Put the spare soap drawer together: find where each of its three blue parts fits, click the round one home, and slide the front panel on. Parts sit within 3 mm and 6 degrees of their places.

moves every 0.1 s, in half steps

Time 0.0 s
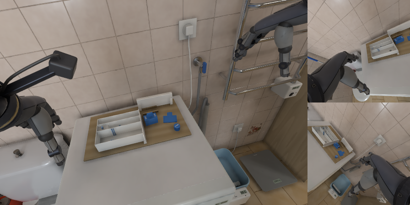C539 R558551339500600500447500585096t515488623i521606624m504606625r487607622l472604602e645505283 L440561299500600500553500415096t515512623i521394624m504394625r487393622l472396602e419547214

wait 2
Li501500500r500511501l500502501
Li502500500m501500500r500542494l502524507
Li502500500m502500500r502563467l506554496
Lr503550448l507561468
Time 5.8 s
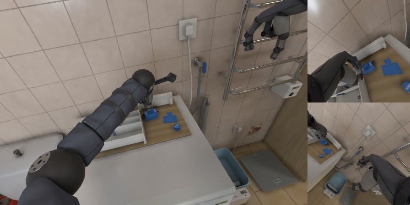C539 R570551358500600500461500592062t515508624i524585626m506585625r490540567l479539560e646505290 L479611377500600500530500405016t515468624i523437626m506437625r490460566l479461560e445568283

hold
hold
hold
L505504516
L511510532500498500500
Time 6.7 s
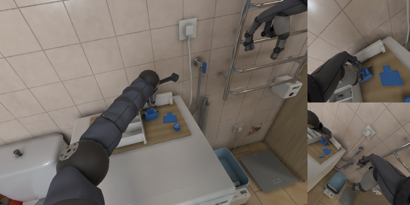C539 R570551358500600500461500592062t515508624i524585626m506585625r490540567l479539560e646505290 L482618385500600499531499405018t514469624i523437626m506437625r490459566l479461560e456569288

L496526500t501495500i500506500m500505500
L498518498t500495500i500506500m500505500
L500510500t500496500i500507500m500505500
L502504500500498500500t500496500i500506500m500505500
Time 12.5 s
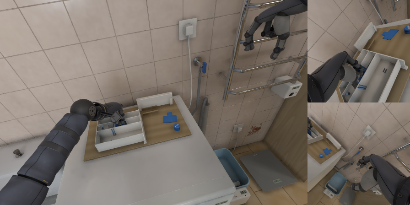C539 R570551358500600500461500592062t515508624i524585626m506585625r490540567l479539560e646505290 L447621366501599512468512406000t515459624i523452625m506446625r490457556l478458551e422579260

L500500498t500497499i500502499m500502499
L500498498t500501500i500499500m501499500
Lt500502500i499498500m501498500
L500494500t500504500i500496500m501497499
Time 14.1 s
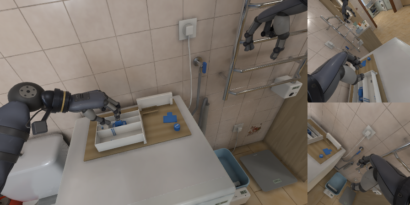C539 R569551358500600500461500592062t515508624i524585626m506585625r490540567l479539560e646505290 L454586336527595518411532468018t515469625i523437625m507436625r490460566l479461559e412573249

L507468466504532496500
L505480478502520496500
L502490488500510498500
hold
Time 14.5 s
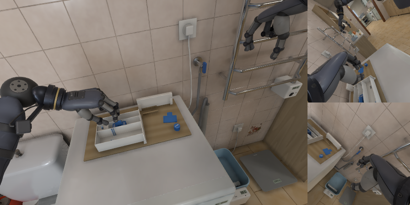C539 R570551358500600500461500592062t515508624i524585626m506585625r490540567l479539560e646505290 L455582331531594516408534481018t515469625i523437625m507436625r490460566l478461559e412572250

hold
hold
R502500500
R508500504
R518500511500502504500
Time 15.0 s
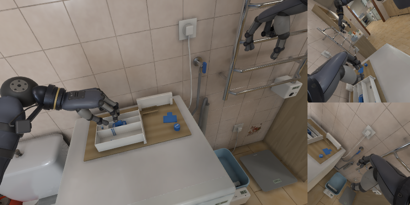C539 R570551358500600500461500592062t515508624i524585626m506585625r490540567l479539560e646506290 L455582332531594515408534481018t515469625i523437625m507436625r490460566l478461559e412572250

R531500517500504506500
R545502522500506508500e526532489
R555506526500506510500e531540485
R563512531500506512500e535554487 Le498494498
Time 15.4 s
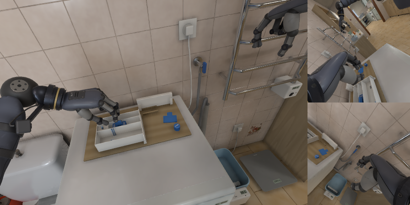C539 R579551363494600500465498593062t515508624i524585626m506585625r490540567l479539560e652513288 L455582332531594515408534480018t515469625i523437625m507436625r490460566l478461559e412572250

R567522535499504514500e536566491 L500500500
R567536537497504516500e534576495
R563550536497502516500e528588503
R553564536495498516500e522596509
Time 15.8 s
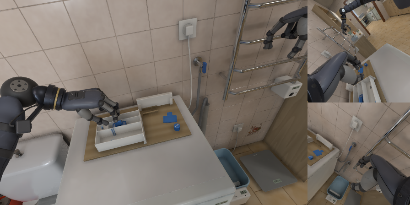C539 R592558370482598499467495594062t515508624i524585626m506585625r490540567l479539560e659529287 L455582332531594515408533480018t515469625i523437625m507436625r490460566l478461559e412572250

R535578537493492518500e511604518
R511590536493488518500e499602530
R483598535495482516500e484606539
R455602534496476512500e470606547
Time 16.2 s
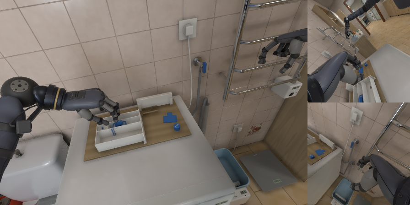C539 R596574377471595493462495592062t515508624i524585626m506585625r490540567l479539560e659552293 L455582332531594515408533480018t515469625i523437625m507436625r490460566l478461559e412572250

R425598533498470510500e454596558
R399592528500466508500e439582568
R375580521502462504500e427566571
R357566512506458502500e415552575
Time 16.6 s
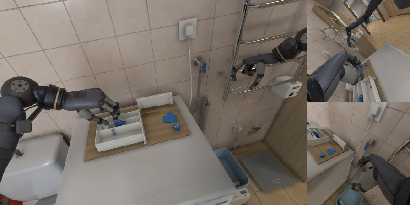C539 R574597383467593483438493578062t515508624i524585626m506585625r490540567l479539560e646570307 L455582332531594515408533480018t515469625i523437625m507436625r490460566l478461559e412572250

R348552506510454498500e407536574
R346540498512452494500e401520572
R348526492516454493500e399506566
R356514486518456491500e400496558
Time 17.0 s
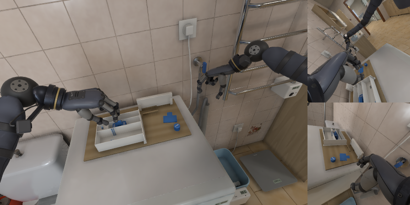C539 R546605384476595480417490555062t515508624i524585626m506585625r490540567l479539560e625575323 L455582332531594515408533480018t515469625i523437625m507436625r490460566l478461559e412572250

R367506483520456489500e404484550
R381500481520460489500e410474542
R397494482523464487500e419472533
R415490483520468489500e429470525
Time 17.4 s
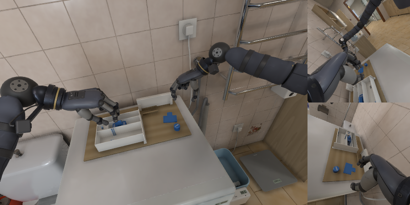C539 R516606381491599490403493522062t515508624i524585626m506585625r490540567l479539560e605571332 L455582332531594515408533480018t515469625i523437625m507436625r490460566l478461559e412572250

R429490485518472489500e437470520
R444490488516478491500e449474514
R460494490512484492500e464480509
R474494493508490496500e478486505
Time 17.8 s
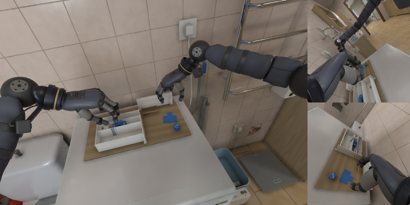C539 R504605378499600501400499505062t515508624i524585626m506585625r490540567l479539560e594565336 L455582332531594515408533480018t515469625i523437625m507436625r490460566l478461559e412572250

R486496497506494498500
hold
hold
R502522498
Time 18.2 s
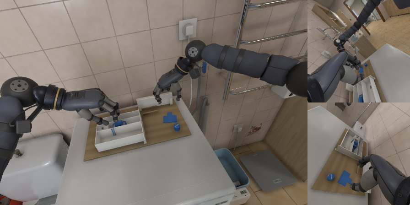C539 R502604378500600504400500502062t515508624i524585626m506585625r490540567l479539560e592564336 L455582332531594515408533480018t515469625i523437625m507436625r490460566l478461559e412572250

R500544498
R500564500
R500572500
R502576498
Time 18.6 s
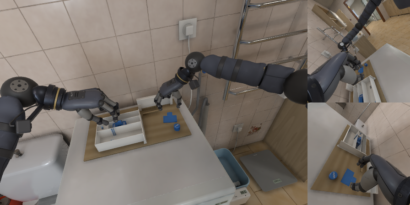C539 R502616378500600504400500502062t515508624i524585626m506585625r490540567l479539560e592570335 L455582332531594515408533480018t515469625i523437625m507436625r490460566l478461559e412572250

R502570498
R500556500e494522494
R500542500500500500500e496512496
R500532500
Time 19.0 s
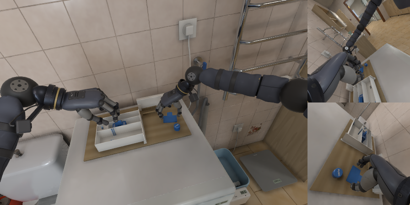C539 R502628378500600504400500502062t515508624i524585626m506585625r490540567l479539560e591575333 L455582332531594515408533480018t515469625i523437625m507436625r490460566l478461559e412572250

R500524498t500504500i500497500m500496500
R500514498t500512500i500489500m500488500
R500506500t500512500i500489500m500488500
R502506500t500511500i500503500m500488500
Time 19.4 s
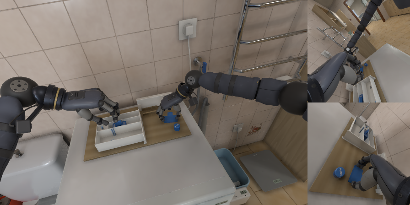C539 R502632378500600504400499502048t515515625i524577626m506579626r490540567l479539560e590577333 L455582331531594515408533480018t515469625i523437625m507436625r490460566l478461559e412572250

Rt500501499i500501499m500499499r500500499l500500499
Rt500506499i500499499m500497498r500500498l500500498
Rt501510498i500493499m500495498r500500497l501500497
Rr500500497
